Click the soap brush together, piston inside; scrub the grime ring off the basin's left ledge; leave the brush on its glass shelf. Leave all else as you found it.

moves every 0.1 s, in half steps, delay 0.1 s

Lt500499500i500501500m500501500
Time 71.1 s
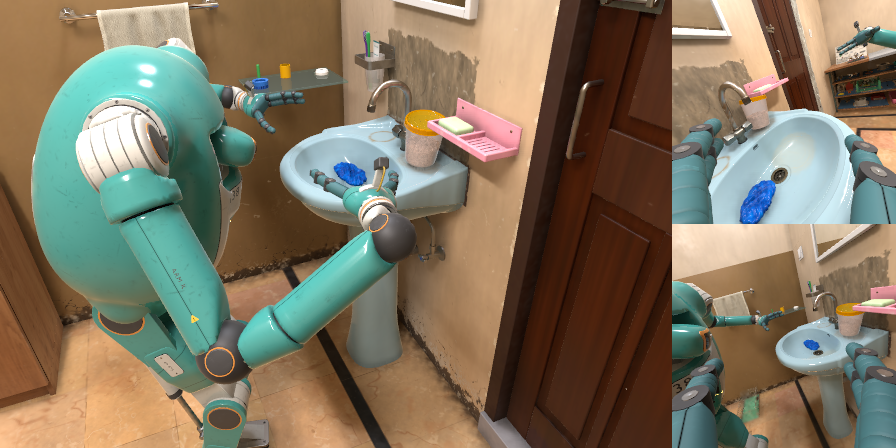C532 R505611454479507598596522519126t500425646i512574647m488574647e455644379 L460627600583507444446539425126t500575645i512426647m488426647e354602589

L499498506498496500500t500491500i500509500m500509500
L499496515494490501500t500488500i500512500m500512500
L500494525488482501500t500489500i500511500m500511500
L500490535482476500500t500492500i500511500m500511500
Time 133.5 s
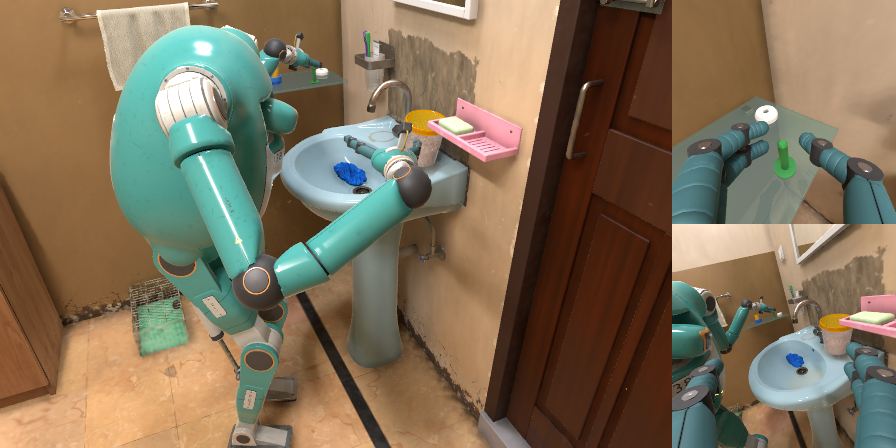C532 R521611493487507599597522511126t500425646i512574647m488574647e465635409 L476615697544542579584512447032t500525645i512476646m488476647e404644618

L502484501468500522500t500496500i500504500m500505500
L501486504468500520500t500496500i500504500m500504500
L501490504470500520500t500492497i500506498m500506498e522440565
L503492503470500520500t500498500i500502500m500501500e513432561
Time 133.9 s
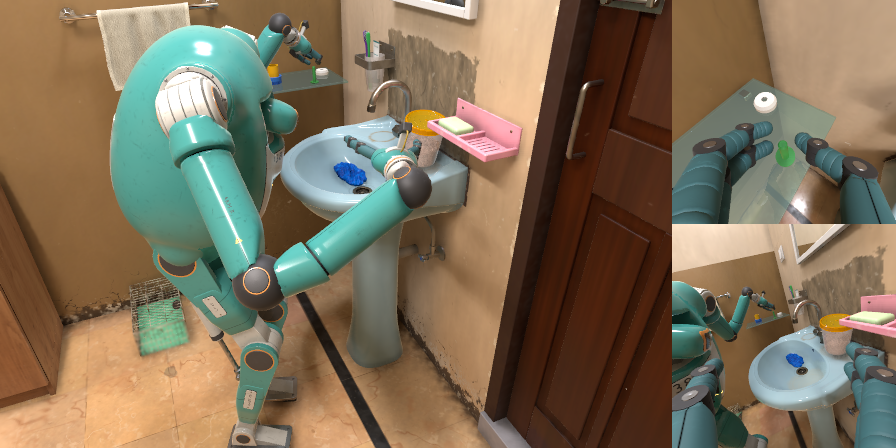C532 R521611493487507599597522511126t500425646i512574647m488574647e465635409 L476612697536565567582512444021t500519645i512481646m488482647e409632636

L500494502470500522500t500492497i500506498m500507498e507426556
L500494502470498522500t500485494i500512496m500513495e506422550
L503496503468498520500t500503502i500499501m500498501e507424544
L501498506468500520500t500508503e509424539
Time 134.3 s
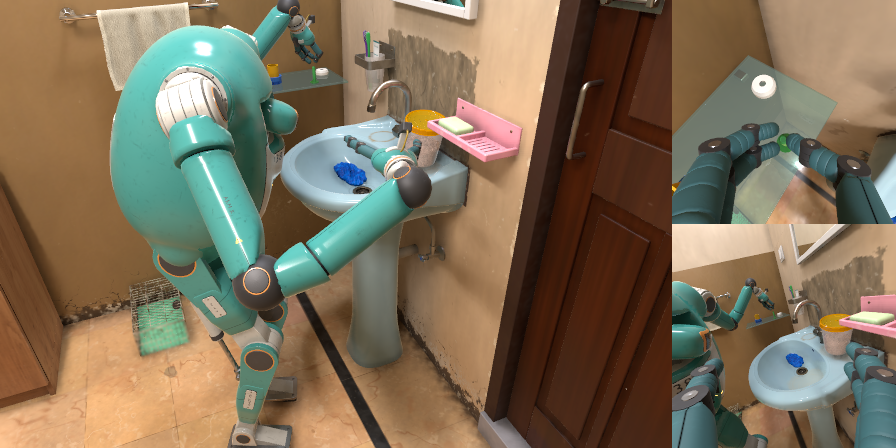C532 R521611493487507599597522511126t500425646i512574647m488574647e465635409 L476611697524583550581512442000t500508641i512489644m488491643e411616648

L501498504470500520500e512430532
L503496503470500520500e513428528
L503496503470500520500e518428524
L501498506470500520500e524432521
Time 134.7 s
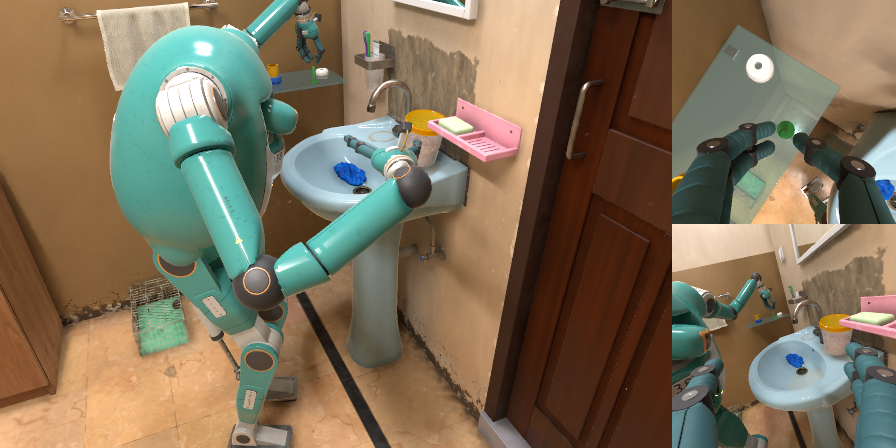C532 R521611493487507599597522511126t500425646i512574647m488574647e465635409 L477611698509596526579509439019t500519645i512483646m488483647e414596657

L501498506474500519500e523434517
L500500502484500512500
L500498500495500503500
hold
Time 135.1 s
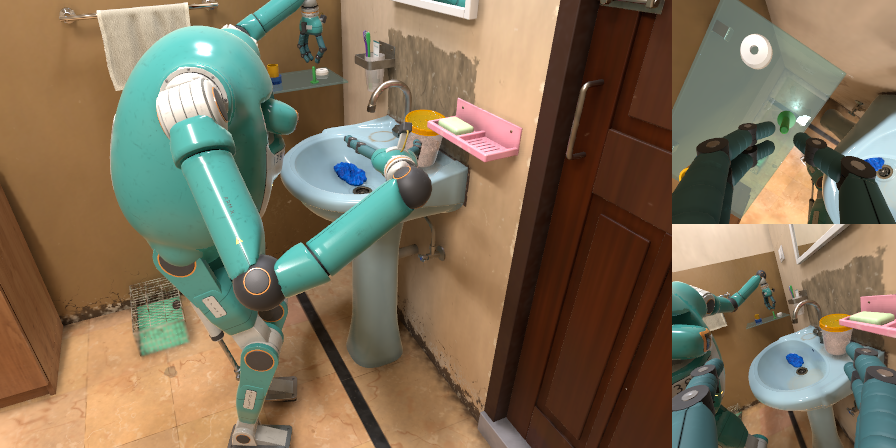C532 R521611493487507599597522511126t500425646i512574647m488574647e465635409 L476611698500599513578508438019t500519645i512483646m488483647e418588659

hold
L502504500501500498500i500501500m500501500e489496497
L502512500505500495500e483496498
L500522498507500494500e472500495
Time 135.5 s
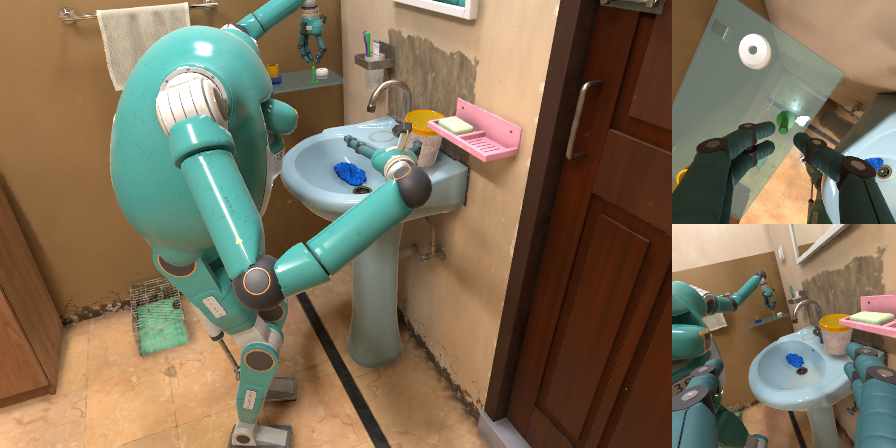C532 R521611493487507599597522511126t500425646i512574647m488574647e465635409 L477611698501599514578508438019t500519645i512483646m488483647e417587659

L500530498508500492500t500499500e468500494
L500530502m500501500e474500494
L501524504e487498497
Lt500499500i500501500e494494499
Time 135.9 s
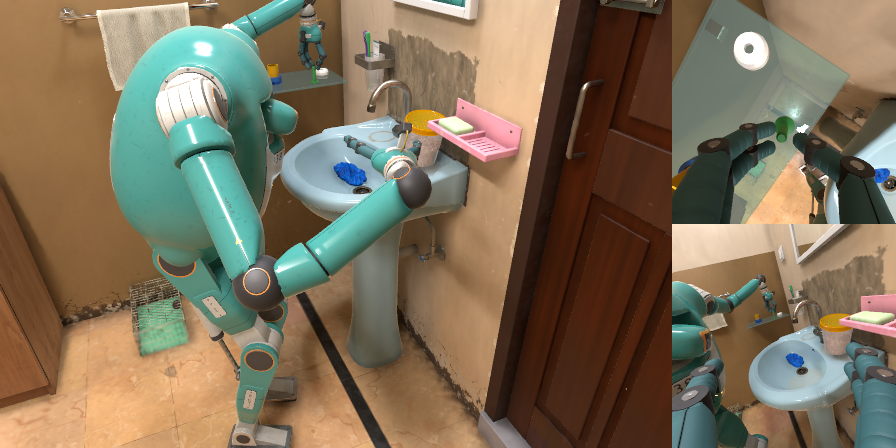C532 R521611493487507599597522511126t500425646i512574647m488574647e465635409 L477617698505598518578507438017t500518645i512483646m488484647e411587657

L500504500m500501500
hold
L500502500t500498500i500503500m500503500
Lt500496500i500504500m500505500
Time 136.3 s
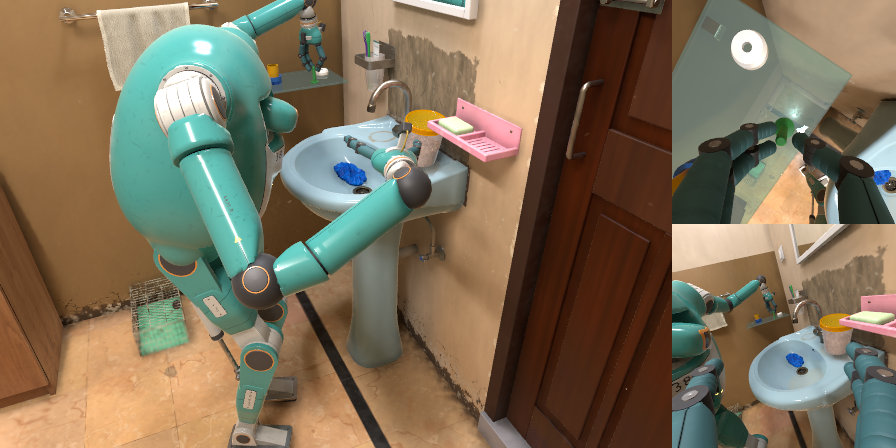C532 R521611493487507599597522511126t500425646i512574647m488574647e465634409 L477618698505598518578507438015t500517645i512485646m488485647e410586657

Li500504500m500505500
Lt500496500i500505500m500505500
Lt500496500i500505500m500505500
Lt500496500i500505500m500505500
